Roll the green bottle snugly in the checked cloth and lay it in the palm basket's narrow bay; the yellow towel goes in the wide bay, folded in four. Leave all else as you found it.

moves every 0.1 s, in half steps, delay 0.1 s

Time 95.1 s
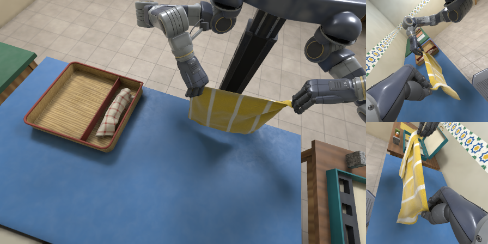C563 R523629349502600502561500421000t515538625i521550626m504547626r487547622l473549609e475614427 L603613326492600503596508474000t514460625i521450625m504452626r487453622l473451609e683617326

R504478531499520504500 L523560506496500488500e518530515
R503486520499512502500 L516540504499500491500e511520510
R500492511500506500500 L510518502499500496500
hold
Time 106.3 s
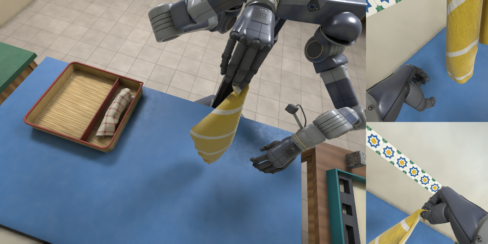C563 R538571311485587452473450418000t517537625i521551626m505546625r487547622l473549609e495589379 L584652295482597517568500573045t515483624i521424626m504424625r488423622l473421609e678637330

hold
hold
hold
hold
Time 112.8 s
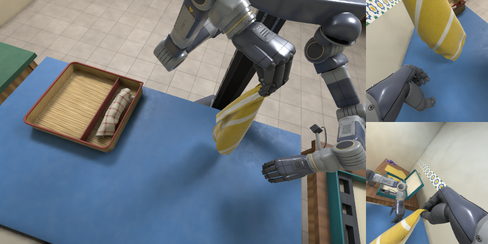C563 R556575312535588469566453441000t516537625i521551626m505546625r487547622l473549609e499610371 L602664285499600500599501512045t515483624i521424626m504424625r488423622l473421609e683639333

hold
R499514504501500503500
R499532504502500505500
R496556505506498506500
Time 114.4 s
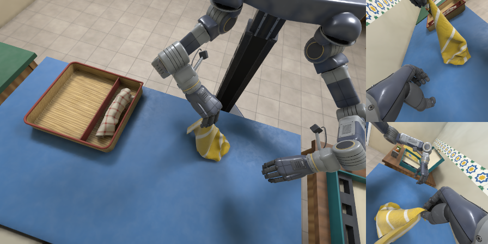C563 R533634320516598486576479438000t516537625i521551626m505546625r487547622l473549609e494645391 L602664285499600500599501512045t515483624i521424626m504424625r488423622l473421609e683639333

R451584516507498509500 L501500503
R451584516509498510500
R451580518507500509500
R444572520505500508500
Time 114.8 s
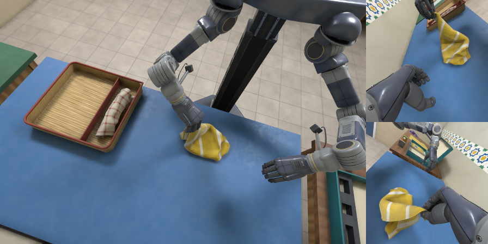C563 R522654323510599493578488438000t516537625i521551626m505546625r487547622l473549609e495653399 L602664285499600500599501512045t515483624i521424626m504424625r488423622l473421609e683639333

R435564521504500508500e496512535
R427554525504500506500
R420548526503500503500
R418546527501500503500
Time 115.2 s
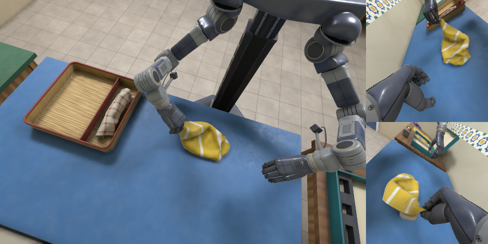C563 R506668328505600496578493438000t516537625i521551626m505546625r487547622l473549609e495657407 L602664285499600500599501512045t515483624i521424626m504424625r488423622l473421609e683639333

R418546527502500505500
R418546527
R416546525503500503500
R416546525503500503500
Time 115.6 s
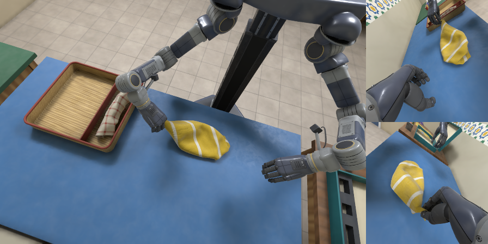C563 R487679334503600497578496438000t516537625i521551626m505546625r487547622l473549609e493657412 L602664285499600500599501512045t515483624i521424626m504424625r488423622l473421609e683639333

R418544526502500505500e481478506
R423542525
R429540525501500503500
R446530519501500503500
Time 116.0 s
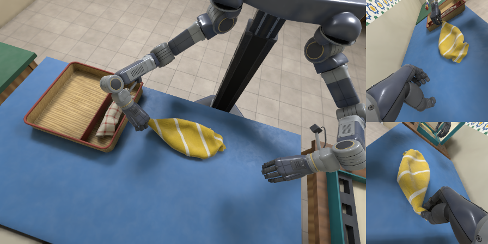C563 R469689339501600499578498438000t516537625i521551626m505546625r487547622l473549609e490653413 L602664285499600500599501512045t515483624i521424626m504424625r488423622l473421609e683639333

R466518511
R485506505501500503500
hold
hold
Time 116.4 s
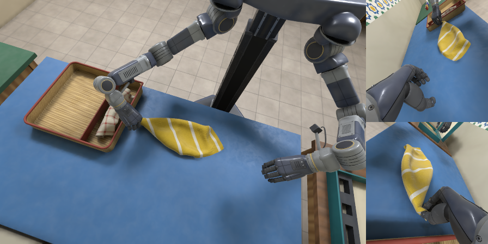C563 R462693341500600500578500438000t516537625i521551626m505546625r487547622l473549609e488650412 L602664285499600500599501512045t515483624i521424626m504424625r488423622l473421609e683639333

hold
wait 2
R504498499
hold
hold
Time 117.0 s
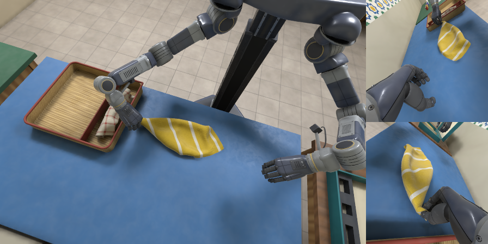C563 R462693341500600500578500438000t516537625i521551626m505546625r487547622l473549609e488650412 L602664285499600500599501512045t515483624i521424626m504424625r488423622l473421609e683639333

hold
hold
L490504509500498500500i500499500m500499500r500499500l500499500
L476512519500494500500
L459522532500488500500
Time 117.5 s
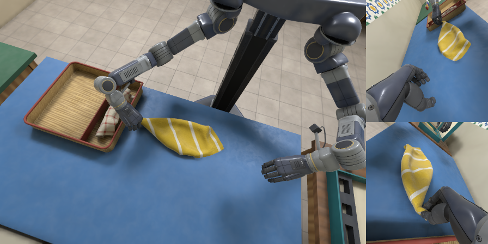C563 R463693341500600500578500438000t516537625i521551626m505546625r487547622l473549609e488650412 L601664286499600500599501512045t515483624i521424626m504424625r488423622l472421609e683639333

L443530541500484500500
L432534546500484500500e474516495
L429534549500482500500
L428536551500482500500
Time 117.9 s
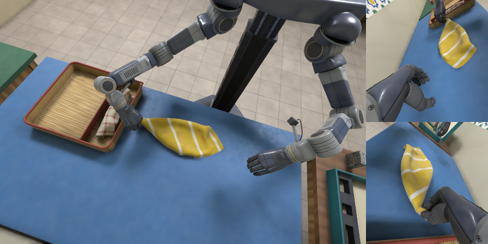C563 R463693341500600500578500438000t516537625i521551626m505546625r487547622l473549609e488650412 L589671294500600500597500523045t515483624i521423626m504423625r488423622l472420609e679643333

L429536549500482500500
L431536549502480501500
L431536549500480500500e449516494
L432538547500482500500e446514495
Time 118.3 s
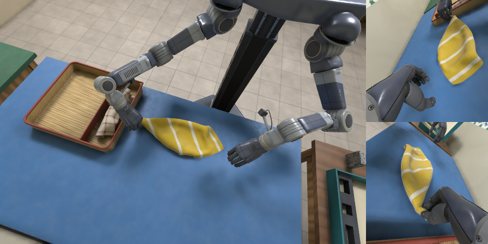C563 R462693341500600500578500438000t516537625i521551626m505546625r487547622l473549609e488650412 L572679304500600501593500537045t515483624i521423626m504423625r488423622l472420609e670648332

L437538543500484500500e445518499
L454538532500488500500e458520504
L470538523499492502500e473518509
L487538512
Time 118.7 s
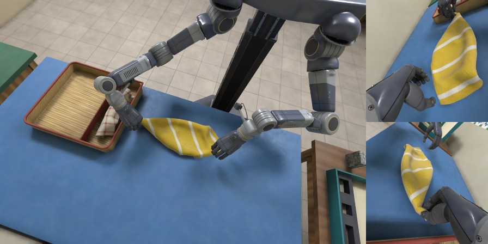C563 R462693341500600500578500438000t516537625i521551626m505546625r487547622l473549609e488650412 L558688313501600501588499548045t515483624i521423626m504423625r488423622l472420609e658651332

L498538506500498500500
L504536501
L504534501
L503526499
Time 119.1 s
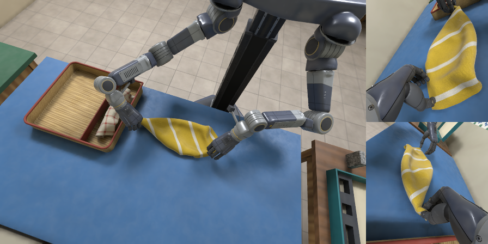C563 R463693341500600500578500438000t516537625i521551626m505546625r487547622l473549609e488650412 L556696315501600501587499550045t515483624i521423626m504423625r488423622l472420609e657655334

L502516501
hold
hold
hold
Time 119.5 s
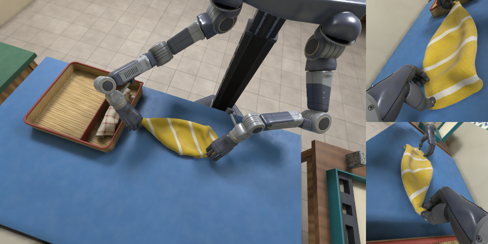C563 R463693341500600500578500438000t516537625i521551626m505546625r487547622l473549609e488650412 L556700315500600500587500550045t515483624i521423626m504423625r488423622l472420609e657657336

L502504501t500495500i500506500m500505500r500505500l500506500
L500506500
L498506499t500495500i500506500m500505500r500505500l500506500
L500506500t500496500i500506500m500505500r500505500l500505500
L500506500t500496500i500506500m500505500r500505500l500505500
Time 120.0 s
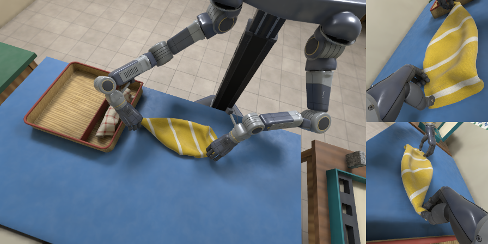C563 R462693341500600500578500438000t516537625i521551626m505546625r487547622l473549609e488650412 L556700314500600500587500550037t515479624i521427626m504428625r488428622l472426609e657657336

L500508500t500496500i500507500m500505500r500505500l500505500
L500508500t500495500i500507500m500505500r500505500l500505500
L500508500t500495500i500507499m500505500r500505500l500505500
L500508500t500495500i500508499m500505500r500505500l500505500
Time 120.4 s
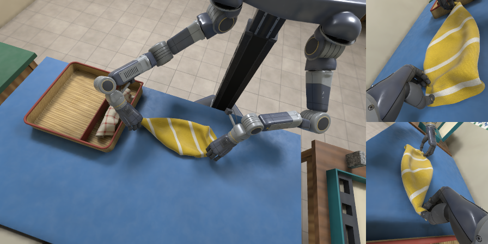C563 R462693341500600500578500438000t516537625i521551626m505546625r487547622l473549609e488650412 L555700314500600500587500550027t515476625i521434626m504434625r488434622l472433609e656657335

L501508498t500495500m500505500r500506500l500505500
L499508497t501494500i500505500m500505500r500506500l500505500
L497506497t501493499i500505500m500505500r500506500l500505500
L497506497t501498499i500505500m500505500r500506500l500505500
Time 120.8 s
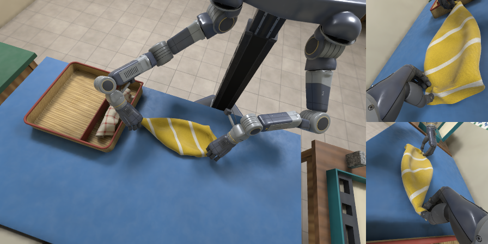C563 R463693341500600500578500438000t516537625i521551626m505546625r487547622l473549609e488650412 L554700313500600501587499550017t514473625i521441625m504441625r488441622l472439609e654656335

L499506497i500505500m500505500r500506500l501505500
L500506500i500505500m500505500r500506500l501505500
L500506500i500505500m500505500r500506500l500505500
L498508499i500505499m500505500l500505500
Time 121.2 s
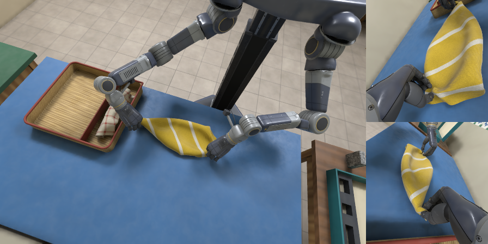C563 R462693341500600500578500438000t516537625i521551626m505546625r487547622l473549609e488650412 L553700312500600500587500550010t515472624i521448625m504447625r487449622l473446609e653656334

L498508499t500499500i500504499m500505500l500504500
Lt501492499m500500499
L503508499t501485497i500505498m501501499
Lt502480495i499507497m501502498
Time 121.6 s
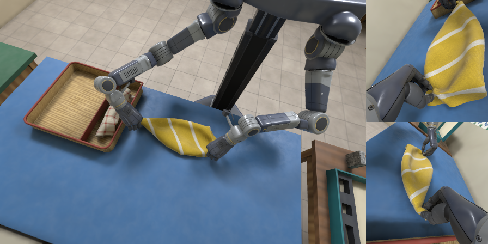C563 R463693341500600500578500438000t516537625i521551626m505546625r487547622l473549609e488650412 L552700312500600500587499550007t515474624i521452625m504452625r487453622l472451609e652655334

L502506501
Lm500503499
Lm500503499
Li500507497m500503499
Lm500503499
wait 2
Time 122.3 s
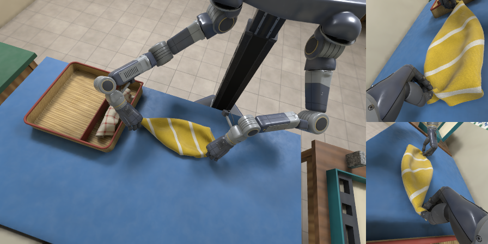C563 R462693341500600500578500438000t516537625i521551626m505546625r487547622l473549609e488650412 L552700312500600500587499550000t514467623i522453625m504452624r487453622l472451609e652655334

L502494501
L504488501
L501472503m500503499
L501458503t502488497i498508497
L501452503
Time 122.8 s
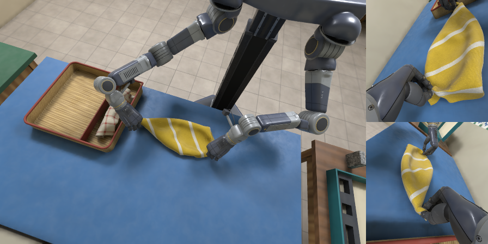C563 R462693341500600500578500438000t516537625i521551626m505546625r487547622l473549609e488650412 L552698312501600501587499550000t514465623i522452625m504453625r487453622l472451609e652655333

L499454502t502488497
L499464502t502487496i499509496m501504498
L501476503
hold
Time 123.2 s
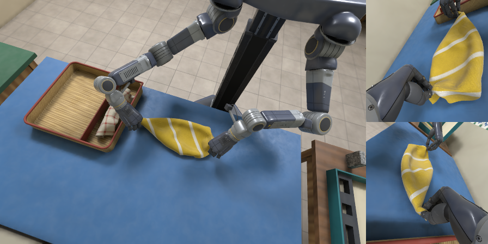C563 R462693341500600500578500438000t516537625i521551626m505546625r487547622l473549609e488650412 L551688312501600500587499550000t514464624i521452625m504453625r487453622l472451609e651651331

L502496501
hold
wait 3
L504500499
hold
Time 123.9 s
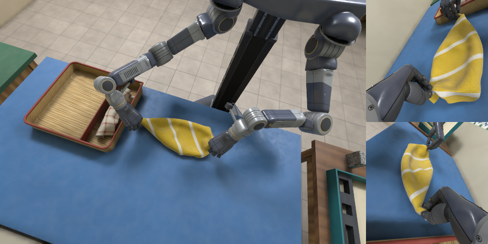C563 R462693341500600500578500438000t516537625i521551626m505546625r487547622l473549609e488650412 L551687312501600501587499550000t514464624i521452625m505453625r487453622l472451609e651651331

L504500499
hold
hold
hold
